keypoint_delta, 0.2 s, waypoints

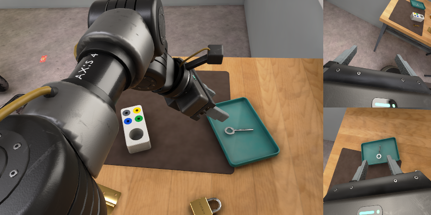R 76 418 350, 60 77 19, 30 0 -95, 55. L -688 362 660, 76 64 9, 14 -2 -99, 110. Camera 547, -7 76 64, 100 9 0

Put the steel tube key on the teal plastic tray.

done
